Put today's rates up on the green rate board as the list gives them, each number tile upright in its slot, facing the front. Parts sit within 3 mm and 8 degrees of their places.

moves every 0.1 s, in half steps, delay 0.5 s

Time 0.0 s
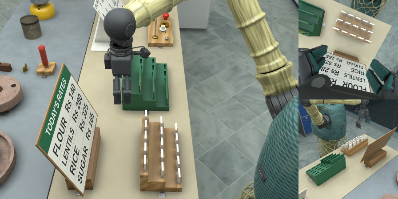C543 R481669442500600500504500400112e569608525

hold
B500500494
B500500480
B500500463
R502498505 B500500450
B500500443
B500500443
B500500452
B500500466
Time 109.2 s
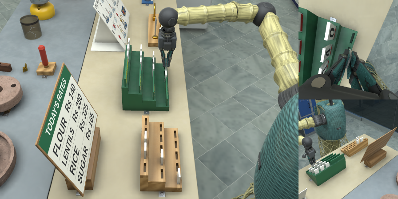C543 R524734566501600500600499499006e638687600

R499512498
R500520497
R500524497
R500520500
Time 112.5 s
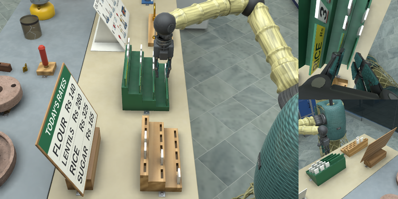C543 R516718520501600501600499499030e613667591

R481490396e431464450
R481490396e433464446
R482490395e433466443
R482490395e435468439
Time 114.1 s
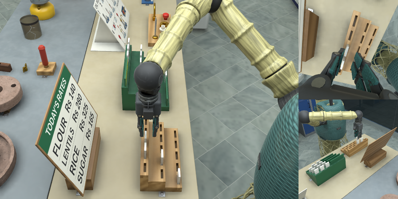C543 R501710432501600500600499499030e556638537

R500502500498500501500
hold
hold
hold
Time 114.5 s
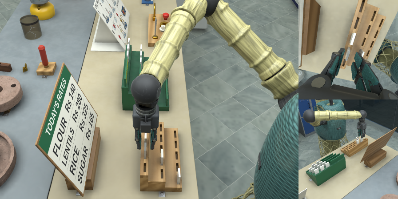C543 R500714426501600500600499499030e553638533

R500520500500500500494
R498540501500500500488e487520503
R497540500
R500528500
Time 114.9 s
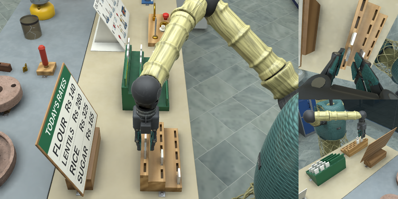C543 R500714427500600499600500499030e553638533

R502514499
hold
R500500500
R500500500500500500482
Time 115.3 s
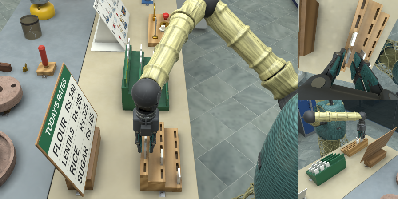C543 R500720427500600499600500499018e551641534

R502498499
hold
hold
R500496500
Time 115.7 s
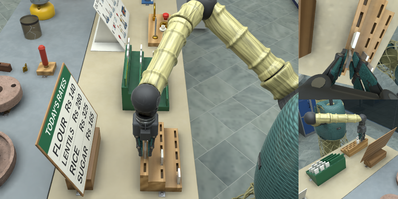C543 R500723427500600499600500499018e551642533

R500480500
R500460500
R501438502e514482499
R502422506e519480505
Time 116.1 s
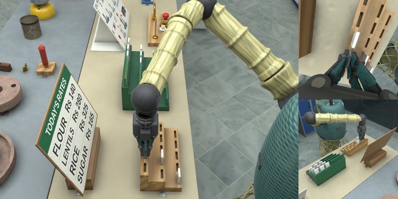C543 R500722427500600499600500499006e551642533

R503412523e531476514
R507414542e541476527
R514444570e546492550
R515478595e552508571
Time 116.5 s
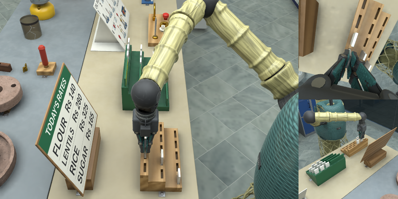C543 R500714427500600499600500499006e554639534

R516504606e553524578
R517512608e554530577
R516514606e557530575
R516516606e559532571
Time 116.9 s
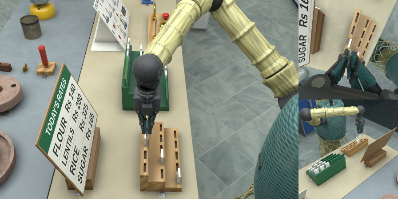C543 R501697436500600499600500499006e562635541

R516516606e560536568
R516514606e562538564
R518516605e563538560
R518516605503500498500e563538555
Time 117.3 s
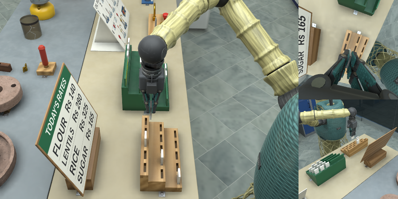C543 R505699460500600498600500499006e575641559

R516514606e562540551
R516514606e565542548
R517514608e568542546
R519514607e563542540
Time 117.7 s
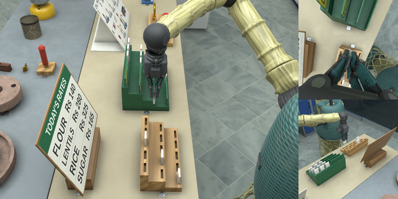C543 R509702484500600498600500499006e589650574

R515514605e564542537
R515514605e560542532
R516514606e560542529
R516514606e558540526
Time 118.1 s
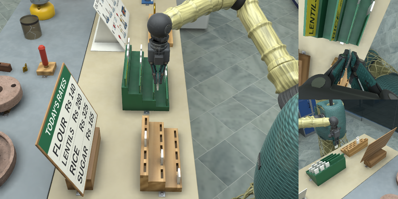C543 R513706511501600499600499499006e604659585

R516514606503500500500e554538521
R516516606e552538518
R516514603e548538516
R515514605e544538514
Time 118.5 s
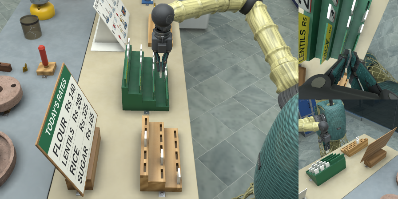C543 R516709532501600499600499499006e618669593

R514524603
R515536595
R511552570
R506566544
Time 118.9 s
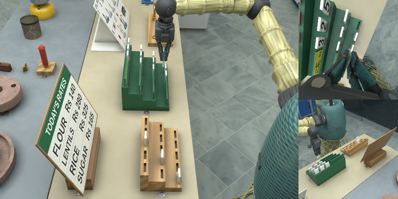C543 R521713559501600499600499499006e630678597

R500564520
R500554507
R500534500
R499520498
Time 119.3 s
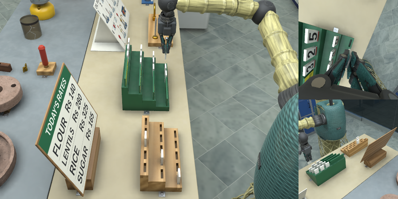C543 R524723577501600499600499499006e639686599

R500510497
hold
hold
hold
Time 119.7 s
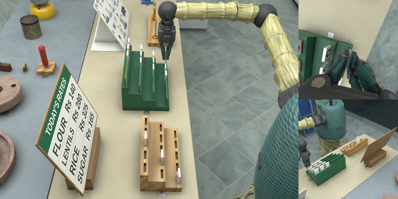C543 R524733579501600500600499499006e641689600

R500506500
R500514500
R500520500
R499522498
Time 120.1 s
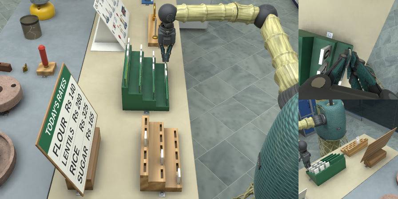C543 R524734579501600500600499499006e641689600

R500520497
R500514497
R502506499
hold
hold
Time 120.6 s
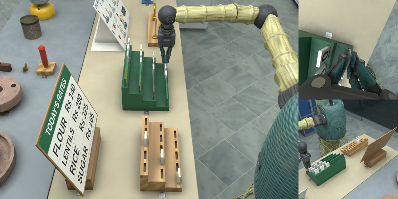C543 R524738579501600500600499499006e641690600

R499500498
R499500498500500500524
hold
hold
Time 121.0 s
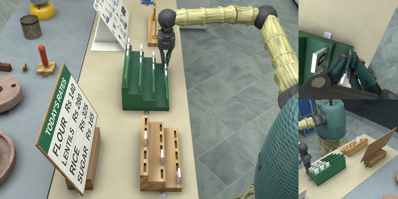C543 R524741579501600500600499499006e642691600

hold
R500496497
R502480499
R500458500
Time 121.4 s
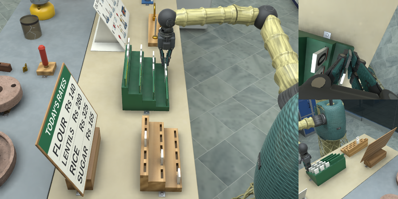C543 R524741579501600500600499499030e641691600

R503438498
R508424497
R520414500e504494499
R532414498502500499537
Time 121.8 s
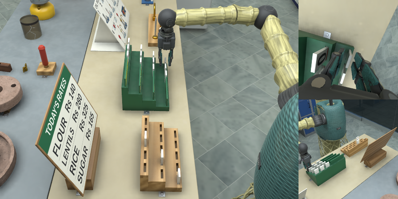C543 R524739579501600500600499499030e642691600

R539430498
R539444498499500498540
R530464500499500498540
R520480500500500497538
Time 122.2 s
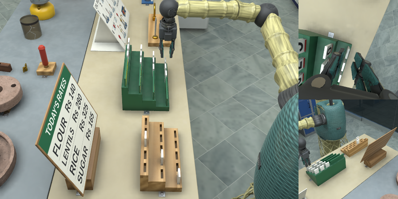C543 R526723579500600500600500499030e642688600

R510490497
R503496498500500500500
hold
hold
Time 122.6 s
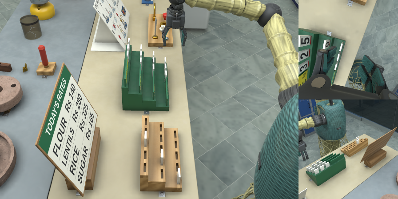C543 R534711579500600500600500499087e646688600

hold
hold
hold
hold
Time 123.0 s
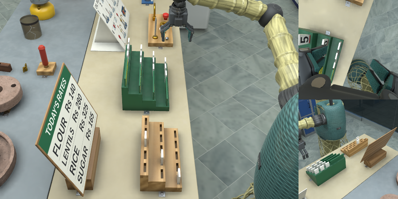C543 R535709579501600500600499499112e647688600

hold
R500498497
hold
hold
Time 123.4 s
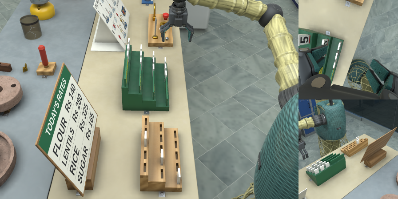C543 R535709579501600500600499499112e647688600

hold
hold
hold
hold
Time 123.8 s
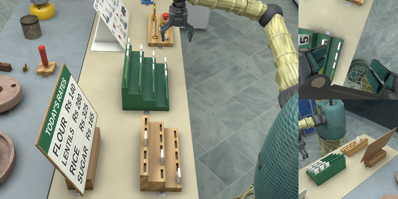C543 R535709579501600500600499499112e647688600

done
